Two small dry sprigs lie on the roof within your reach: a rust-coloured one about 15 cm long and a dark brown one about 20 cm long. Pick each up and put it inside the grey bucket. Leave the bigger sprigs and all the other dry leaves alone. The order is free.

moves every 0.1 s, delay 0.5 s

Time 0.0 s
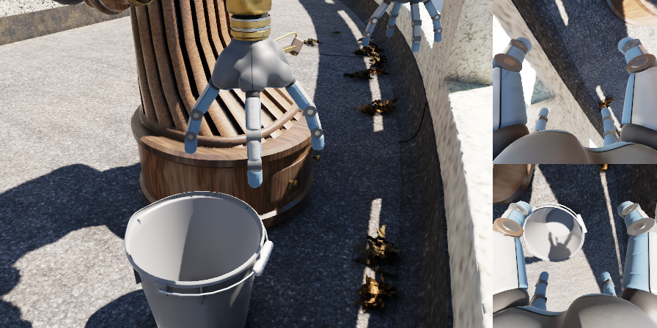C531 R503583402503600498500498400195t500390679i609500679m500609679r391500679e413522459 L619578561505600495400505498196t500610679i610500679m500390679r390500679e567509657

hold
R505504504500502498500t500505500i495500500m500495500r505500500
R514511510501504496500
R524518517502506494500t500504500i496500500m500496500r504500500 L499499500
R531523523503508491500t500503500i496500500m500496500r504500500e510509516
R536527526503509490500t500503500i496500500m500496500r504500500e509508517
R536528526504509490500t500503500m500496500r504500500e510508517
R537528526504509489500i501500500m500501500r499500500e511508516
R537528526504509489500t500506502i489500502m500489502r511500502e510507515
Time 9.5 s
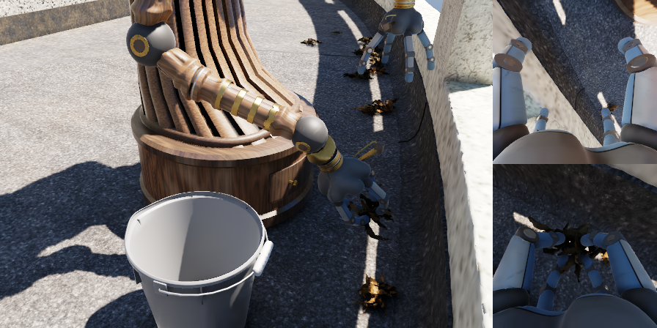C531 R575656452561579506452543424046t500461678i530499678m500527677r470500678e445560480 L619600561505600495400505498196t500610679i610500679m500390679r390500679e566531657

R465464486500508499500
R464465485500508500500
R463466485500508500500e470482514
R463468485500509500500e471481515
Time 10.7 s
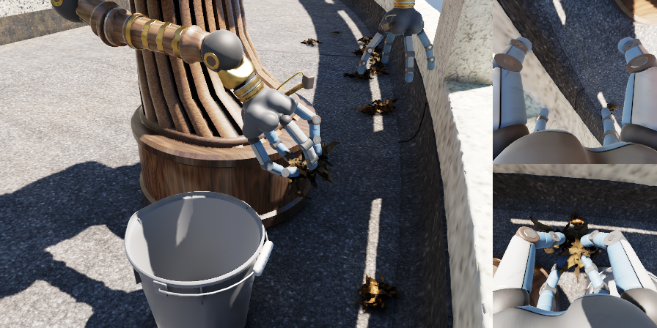C531 R527610432559579484426544448046t500461678i530499677m500527676r471500678e400539497 L619600561505600495400505498196t500610679i610500679m500390679r390500679e567531657

R459499475506512508500t500501499e503503501
R458499473507511510500i498500499e505507491
R459498473508509511500m500499500e506510484
R459498474509508512500e508512480
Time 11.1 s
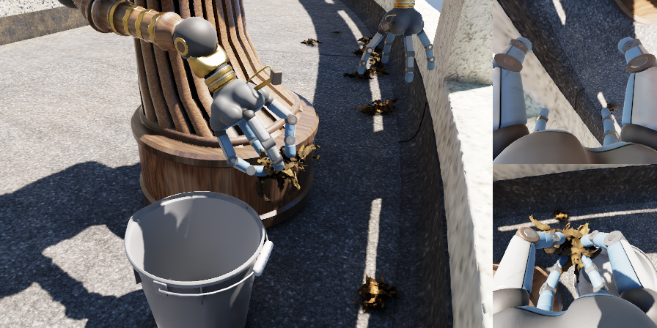C531 R511606423552581472416543466046t500461678i530499678m500527676r471500678e397533509 L619600561505600495400505498196t500610679i610500679m500390679r390500679e567531657

R466499478508507511500e509512480
R475500483505506508500e507509484
R485500490503503505500m499498499
hold
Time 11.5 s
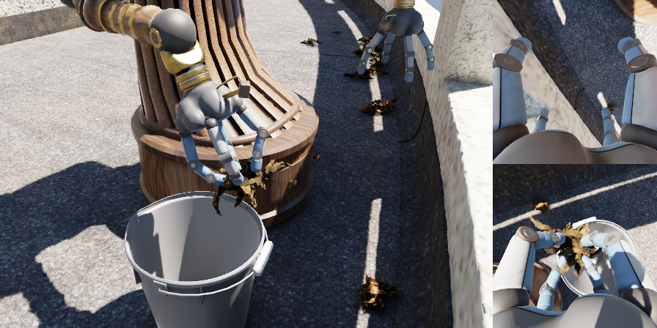C531 R492605412537589472407534486046t500461677i530499678m500527676r471500678e398534510 L619600561505600495400505498196t500610679i610500679m500390679r390500679e567531657

hold
R490503498502500504500
R480509496505500506500i498501499
R481523497506500507500
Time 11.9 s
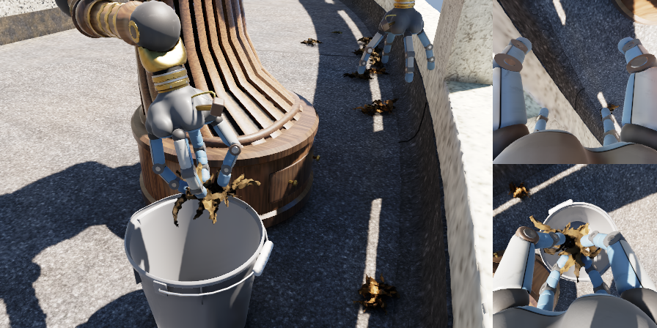C531 R478605403523595479403523498046t500462677i530499678m500527677r471500678e400538503 L619600561505600495400505498196t500610679i610500679m500390679r390500679e567531657

R487537499505500506500e505505488
R493543500503500504500e505505491
R497544500502500503500r503501498e507506494
R499544500e509506496
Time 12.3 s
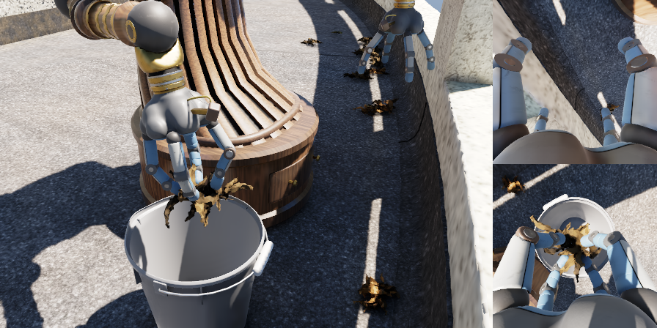C531 R474606402518597482402518498046t500462677i530499678m500527676r471500678e401539500 L619600561505600495400505498196t500610679i610500679m500390679r390500679e567531657

R500543500r503501499e509506498
R500542501e510507498
R500543501e510507496
R500543500500500500500i499500500e512508494
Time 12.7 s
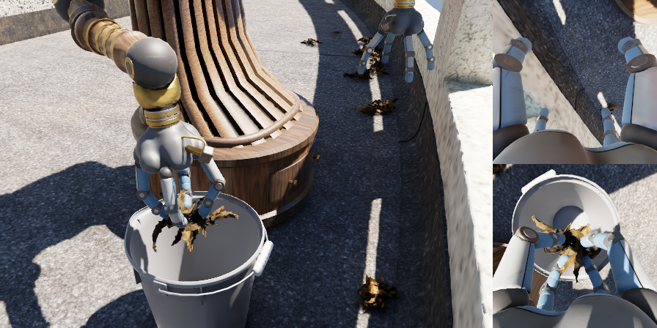C531 R469623402511599489401511499046t500462677i529500678m500527676r471500678e403541496 L619600561505600495400505498196t500610679i610500679m500390679r390500679e567531657

R499542500e513508494
R499540500e514508494
R500537501e514508494
R500531501e512507494
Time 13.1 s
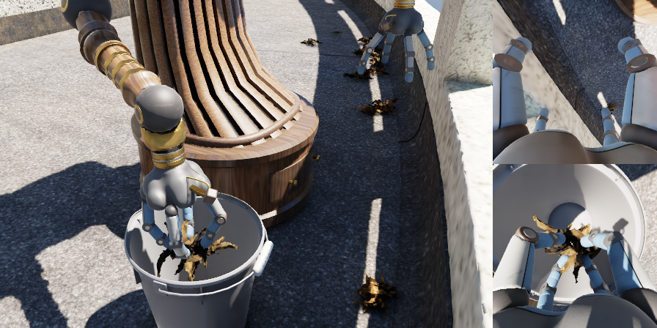C531 R469642402510599489400510499046t500462677i529500677m500527676r471500677e407544494 L619600561505600495400505498196t500610679i610500679m500390679r390500679e567531657

R499524500500501501500e510506495
R500519500i499501499e509505495
R501516500t500501500i498501499m500497499r504500499
R499509500
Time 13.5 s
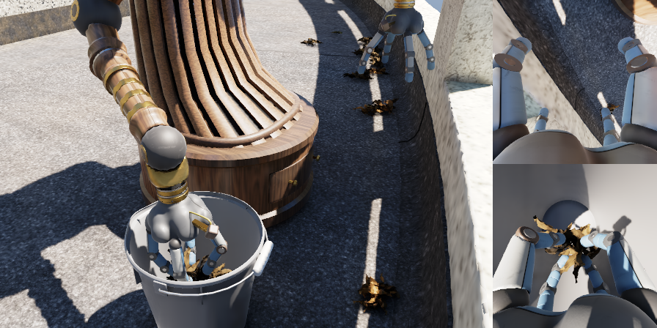C531 R469661402510599490400510499046t500462677i529499678m500527676r472501677e413548491 L619600561505600495400505498196t500610679i610500679m500390679r390500679e567531657

hold
hold
R500500500m499497499
Rm499498499r502500499
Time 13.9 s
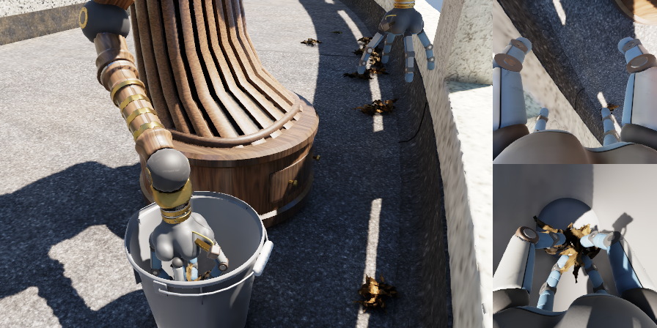C531 R469672402509599490400509500046t500462677i529499678m500527676r472501677e418551488 L619600561505600495400505498196t500610679i610500679m500390679r390500679e567531657

Ri499500500m500499500r501500500
Rt500499500i501500500m500501500r499500500
Rt500498500i502500500m500502500r499500500
Rt500497500i503500500m500502500r498500500
Rt500497500i503500500m500503500r497500500
Rt500494500i508500500m500508500r492500500
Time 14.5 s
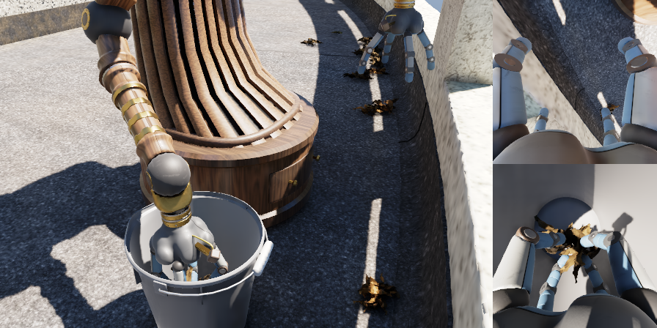C531 R469674402509599490400509500045t500462677i529499677m500526677r472500678e419551488 L619600561505600495400505498196t500610679i610500679m500390679r390500679e567531657

Rt500488501i517500501m500518501r482500500
Rt500483501i521501501m500523502r478500501
Rt500482501i521501501m500523502r478500501
Rt500490501m500516501
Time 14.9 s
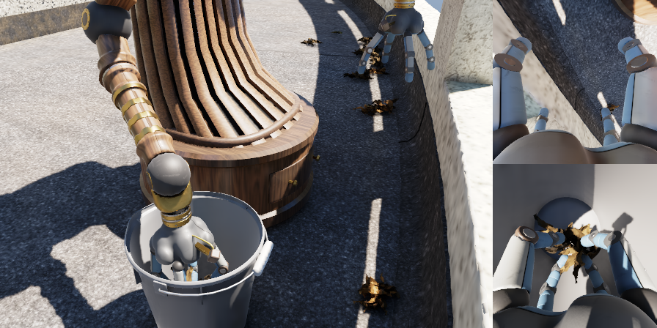C531 R469674402509599490400509500049t500460677i531499677m500528677r471500678e419551488 L619600561505600495400505498196t500610679i610500679m500390679r390500679e567531657

Rt500497500i508500500r492500500
Rt500502500m500506500
Rt500503500m500505500
hold
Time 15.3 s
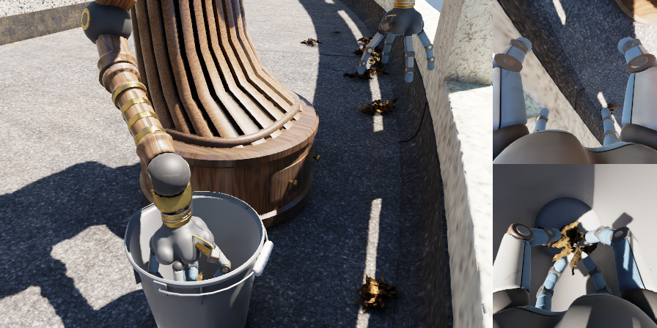C531 R469674402509599490400509500077t500447678i546499678m500544678r455500678e419551488 L619600561505600495400505498196t500610679i610500679m500390679r390500679e567531657

hold
hold
hold
Rm499500500
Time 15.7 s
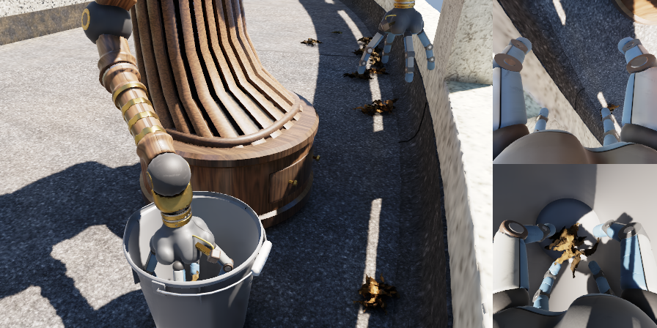C531 R469674402509599490400509500101t500438679i559500679m500558679r441500679e419551488 L619600561505600495400505498196t500610679i610500679m500390679r390500679e567531657

Rt500494500i506500500m500505500r494500500
Rt500488500i512500500m500510500r488500500
Rt500487500i513500500m500512500r487500500
Rm500511500
Rm500509500
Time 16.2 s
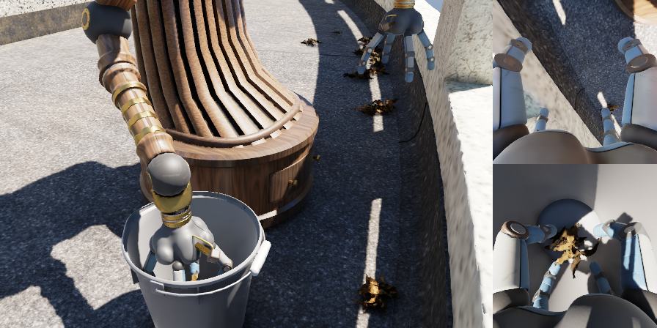C531 R469674402509599490400509500102t500440679i560500679m500562679r441500679e419551488 L619600561505600495400505498196t500610679i610500679m500390679r390500679e567531657

hold
R500493500500500499500
R500481500499500499500m500502499
R500468500499500499500m500499500
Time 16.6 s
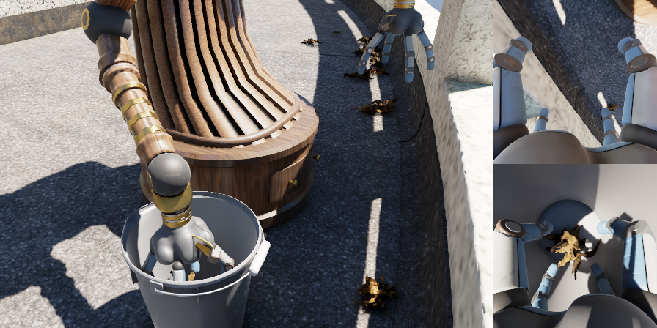C531 R469674402509599490400509500119t500430679i569500679m500569679r431500679e419551488 L619600561505600495400505498196t500610679i610500679m500390679r390500679e567531657

R500457500499500498500m500497500e480489509
R500451500499500498500e477487509
R500449500499499498500e480487509
R501448499499500498500m500498500e483488509
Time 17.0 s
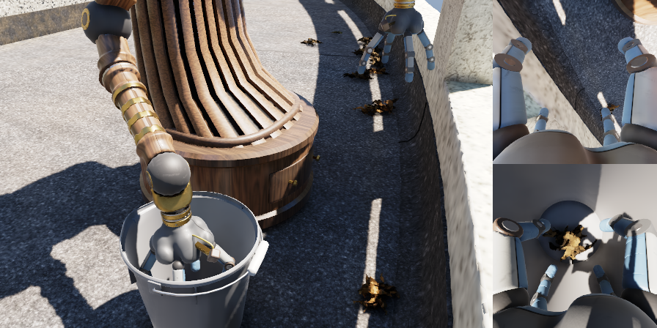C531 R469673402509599490400509500131t500426679i573500679m500577679r427500679e419551488 L619600561505600495400505498196t500610679i610500679m500390679r390500679e567531657

R500448499499500498500m500499500e485489507
R500449500e487491506
R500450500500500498500e489491505
R501456499499500498500e491493504
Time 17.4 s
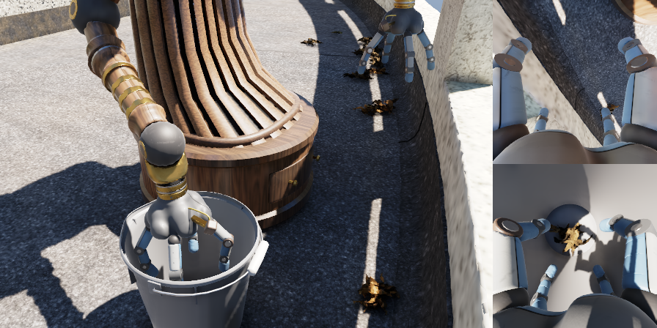C531 R469655402511599488401511500129t500426679i573500679m500575679r427500679e411546493 L619600561505600495400505498196t500610679i610500679m500390679r390500679e567531657

R500467499e493495502
R500479500
R500491500
hold
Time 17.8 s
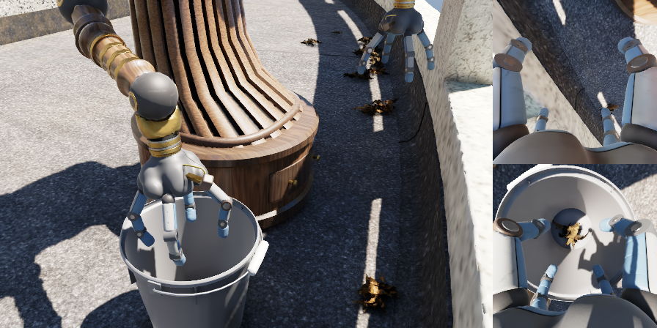C531 R469632402513598486401513499128t500426679i573500679m500574679r427500679e404541497 L619600561505600495400505498196t500610679i610500679m500390679r390500679e567531657

hold
R512499502500497498500t500494500i506500500m500505500r494500500 L498499501499500498500
R526498504500493496500t500489500i511500500m500511500r488500500 L496500501499500495500
R537498506500490495500t500485500i515500500m500515500r484500500e505505488 L495500501498500493500
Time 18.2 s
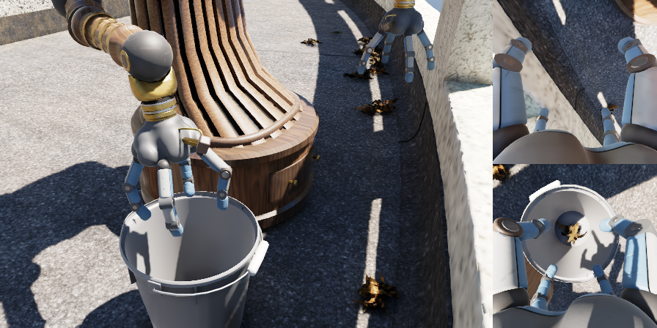C531 R469617402515598485401515499128t500426679i573500679m500574679r427500679e401539498 L619600561505600495400505498196t500610679i610500679m500390679r390500679e567531657

R545497508500488494500e506506484 L493499500498500491500
R550496509500487493500e509508484 L492499500497500490500
R550497509499487493500e511509485 L491500500497500490500
R550497509499486493500e513509485 L491500501497499489500
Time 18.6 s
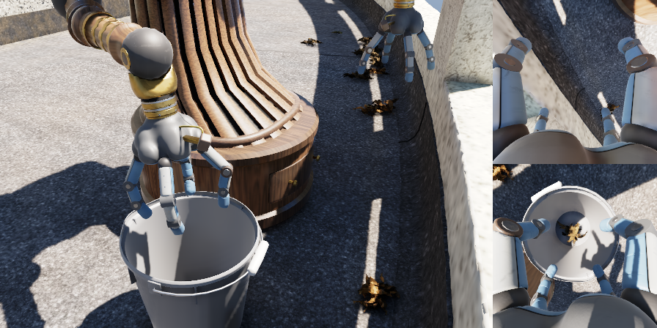C531 R471616402516598485401516497130t500425679i575500679m500575679r426500679e401539498 L618600561506600494400506498196t500610679i610500679m500390679r390500679e566531657

R549497509499486492500e514509485 L492500501497499489500
R550496509498487492500e515509486 L492500501497500489500
R550497509497488492500e516510487 L491500501497500489500
R550498509497488492500e518510488 L491500501497500489500
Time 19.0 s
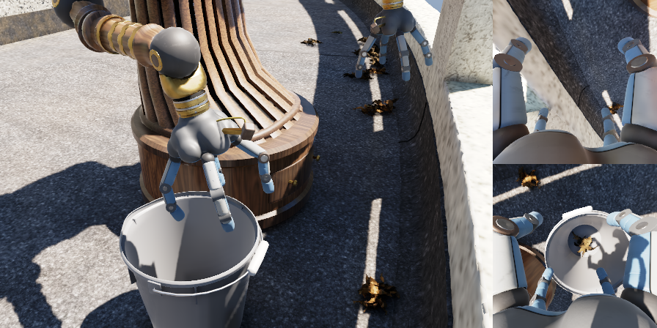C531 R491615405527596489405524480159t500411679i589500679m500589679r411500679e404542491 L616600561519598491402519498196t500610679i610500679m500390679r390500679e559529662

R549501509497488492500e520510488 L492500500497500490500
R548505509497489492500e521510489 L492500500497500491500
R546512508497490493500e523511491 L493500501497500492500
R543518507497491494500e524510493 L495500500498500493500
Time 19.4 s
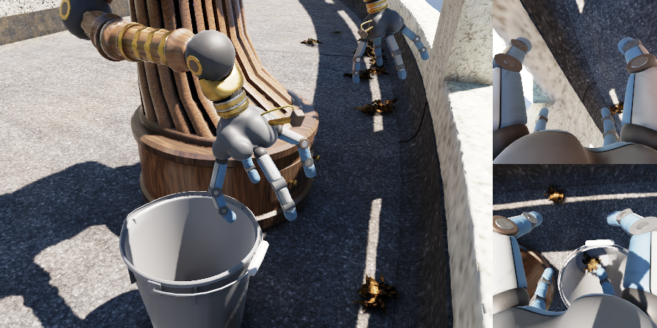C531 R514614410538592494414533460160t500410679i589500679m500590679r410500679e411546485 L613600561536593487407535496196t500610679i610500679m500390679r390500679e550527667

R540524506497493494500e524509495 L496500500499500495500
R535531505497495495500e523508496
R530535505498496496500e523508497 L499499500
R525538504499497497500e523508499
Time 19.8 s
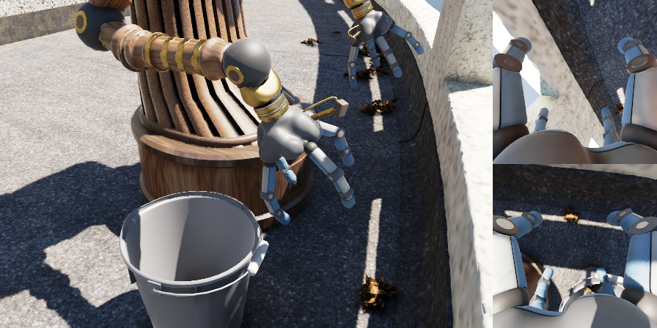C531 R537614414549587498427540444160t500410679i589500679m500590679r410500679e420551479 L610600561550585483413549494196t500610679i610500679m500390679r390500679e541525670

R522540503498498498500e524507499
R521541503498499498500e526506500
R521541503499499498500e529506500
R521541503499498499500
